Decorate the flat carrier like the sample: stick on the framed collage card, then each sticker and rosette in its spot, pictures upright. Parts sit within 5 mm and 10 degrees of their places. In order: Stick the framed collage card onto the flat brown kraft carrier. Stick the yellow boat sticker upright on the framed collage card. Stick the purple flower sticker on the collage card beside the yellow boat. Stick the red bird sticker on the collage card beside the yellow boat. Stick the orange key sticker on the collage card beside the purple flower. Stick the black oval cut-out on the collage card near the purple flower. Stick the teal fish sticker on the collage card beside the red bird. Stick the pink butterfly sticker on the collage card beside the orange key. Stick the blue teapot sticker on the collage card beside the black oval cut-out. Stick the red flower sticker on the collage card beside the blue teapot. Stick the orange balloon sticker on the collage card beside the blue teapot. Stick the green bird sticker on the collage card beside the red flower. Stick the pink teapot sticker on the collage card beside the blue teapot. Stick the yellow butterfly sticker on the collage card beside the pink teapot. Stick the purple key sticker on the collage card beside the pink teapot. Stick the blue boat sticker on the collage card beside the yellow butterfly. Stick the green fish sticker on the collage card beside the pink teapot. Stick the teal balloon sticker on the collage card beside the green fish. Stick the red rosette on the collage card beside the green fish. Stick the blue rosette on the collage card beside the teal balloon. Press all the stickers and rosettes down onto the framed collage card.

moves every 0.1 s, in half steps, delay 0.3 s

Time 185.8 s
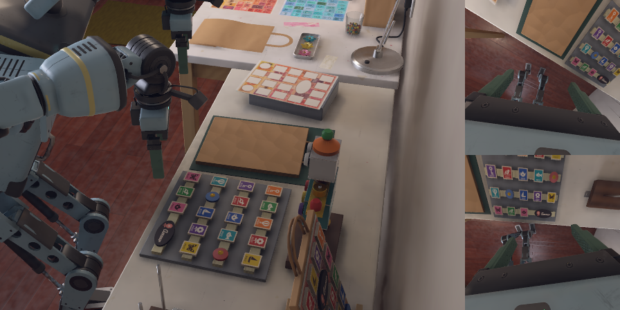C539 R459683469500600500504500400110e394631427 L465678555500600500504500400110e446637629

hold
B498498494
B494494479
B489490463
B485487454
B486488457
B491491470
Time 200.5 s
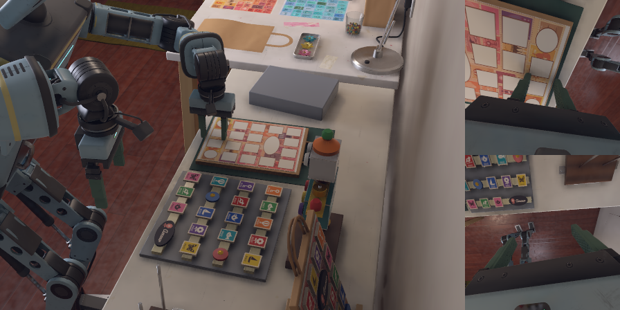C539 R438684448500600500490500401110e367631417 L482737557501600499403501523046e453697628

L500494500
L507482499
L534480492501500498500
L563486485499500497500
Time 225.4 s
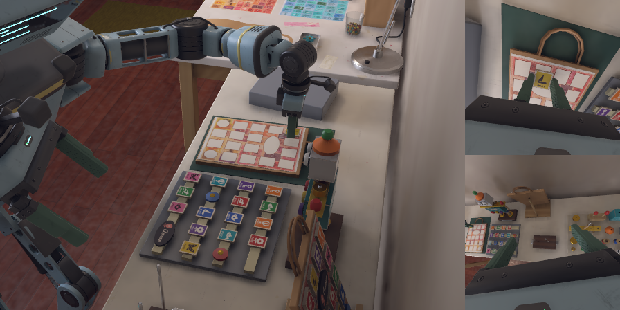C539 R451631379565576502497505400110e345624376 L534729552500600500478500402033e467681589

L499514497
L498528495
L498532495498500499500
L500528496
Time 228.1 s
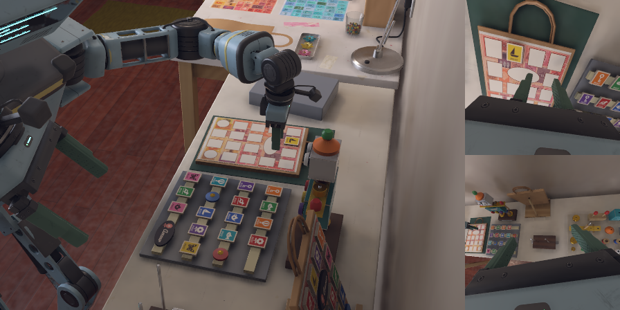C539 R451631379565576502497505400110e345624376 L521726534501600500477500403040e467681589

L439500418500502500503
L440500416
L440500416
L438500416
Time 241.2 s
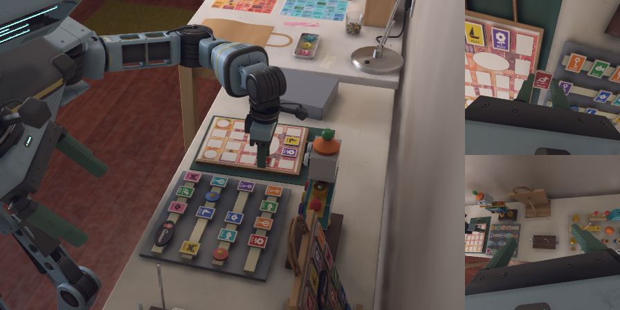C539 R451631379565576502497505400110e345624376 L513727519500600500475500403033e469683584

L550500592503498499500
L549500590
L545504579500498500500
L537510567500498500500
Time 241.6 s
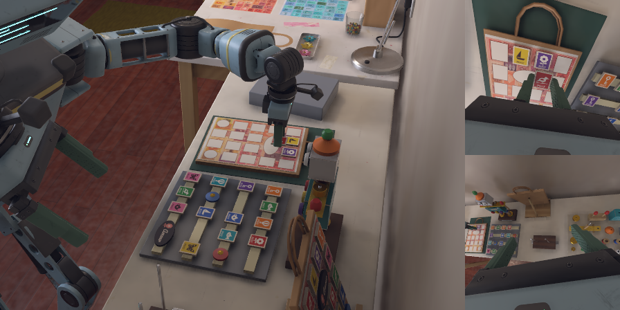C539 R451631379565576502497505400110e345624376 L526728542500600499476499403033e466680591

L522514542
L510514517
L504508506
hold
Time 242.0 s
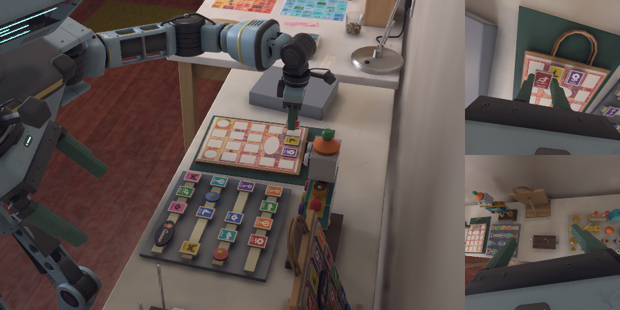C539 R451631379565576502497505400110e345624376 L535729560499600499478499402033e465680592

hold
L500512500
L500524500
L501528498
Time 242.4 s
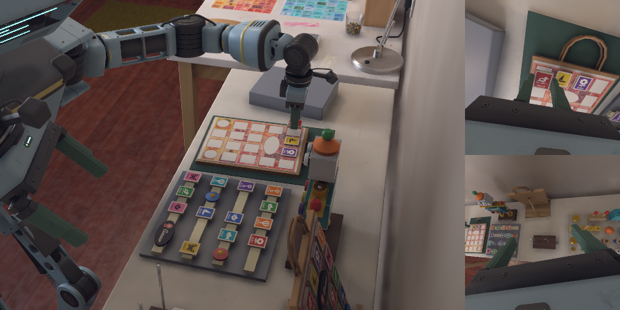C539 R451631379565576502497505400110e345624376 L537730563500600500478500402033e465681592

L500524500
L500518500
L500510500
L500506500
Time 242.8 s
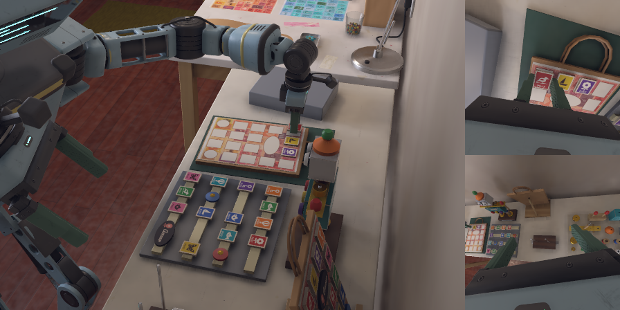C539 R451631379565576502497505400110e345624376 L537735563500600500478500402033e465682592

hold
L500502500
L500500500500500500510
L500500500500500500504
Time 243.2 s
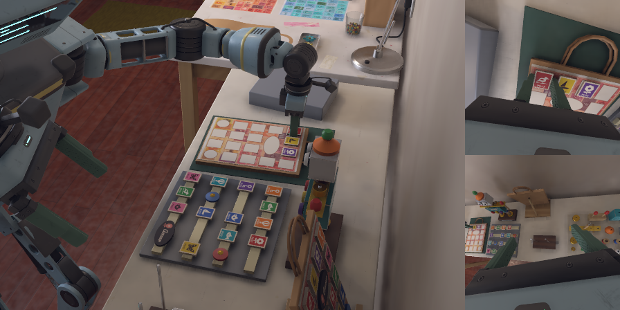C539 R451631379565576502497505400110e345624376 L537737563500600500478500402033e465683592

hold
hold
hold
hold
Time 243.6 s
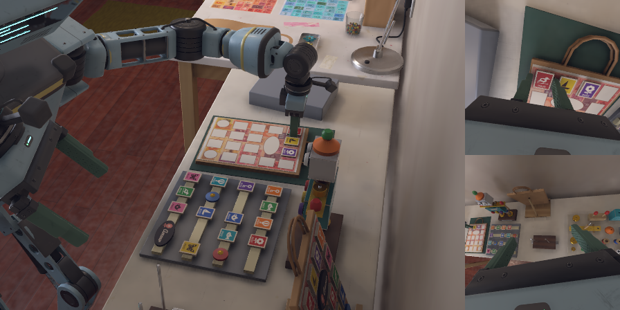C539 R451631379565576502497505400110e345624376 L537737563500600500478500402037e465683592

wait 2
L500492500
L500480500
L499466497
L496458488
L490462466
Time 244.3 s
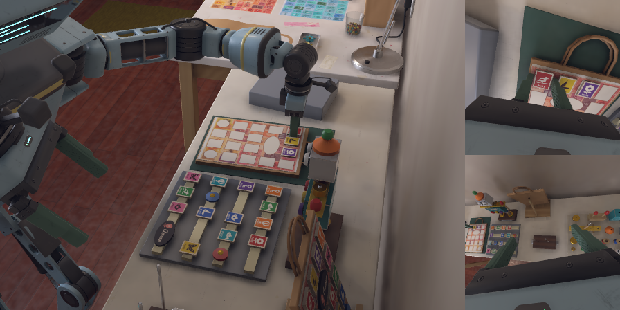C539 R451631379565576502497505400110e345624376 L537736563500600500478500402037e465683592

L483474441500502500503e506490490
L477488421e512496481
L473496409e513504475
L471502403500502500500e515506469
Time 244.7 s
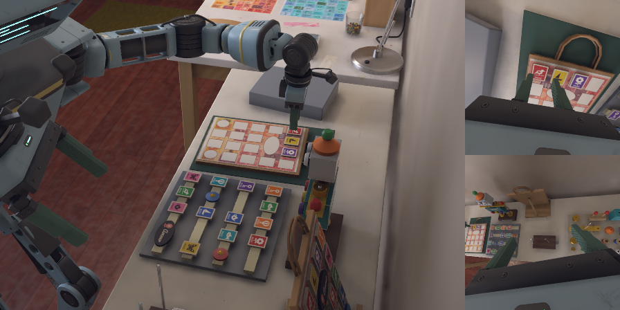C539 R451631379565576502497505400110e345624376 L535728559500600500478500402037e465681592

L471502403500502500503e517506464
L471500403500502500500e520504456
L471500403
L472500402500502500500
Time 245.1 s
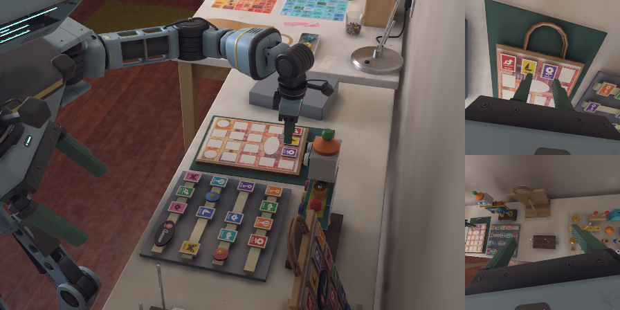C539 R451631379565576502497505400110e345624376 L530727540500600500477500403040e468681586

L472502402499502502503
L472502410497502501500
L478504424498502499500
L484508450
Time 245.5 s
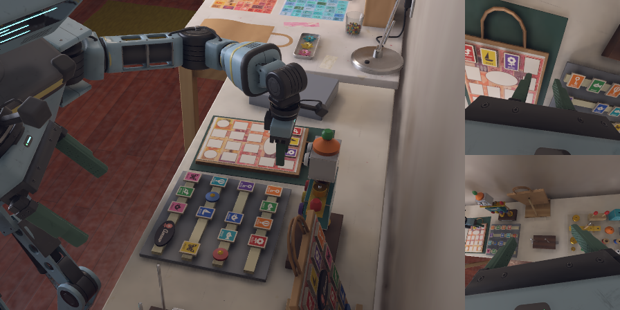C539 R451631379565576502497505400110e345624376 L524727519500600501475501403043e473682576

L492508473
L498504490
L499502497
hold
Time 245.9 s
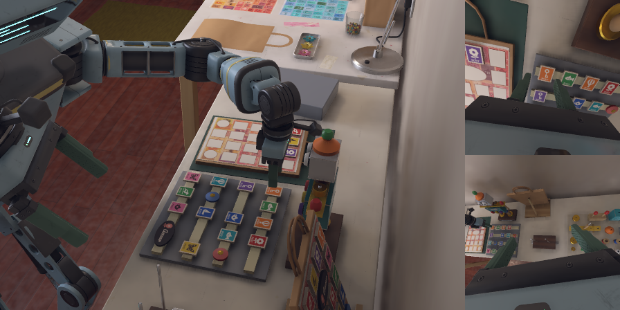C539 R451631379565576502497505400110e345624376 L519728502500600500474500403046e475684566

hold
L500514500
L500526500
L500530500
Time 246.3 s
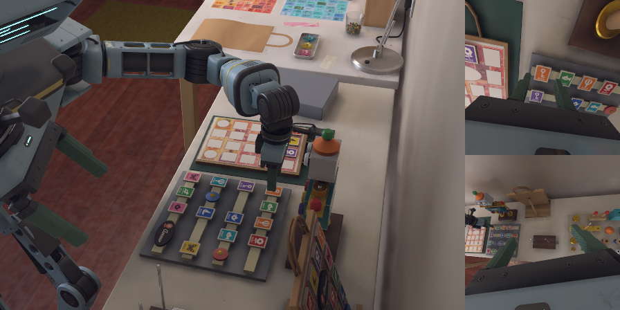C539 R451631379565576502497505400110e345624376 L519728501500600500474500403046e475684565

L502528501
L500522500
L499514502
Le502494501
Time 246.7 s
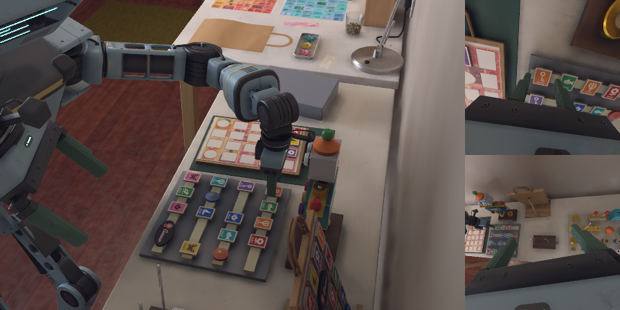C539 R451631379565576502497505400110e345624376 L519733501500600500474500403046e475686565

hold
hold
L500500500500500500483
hold
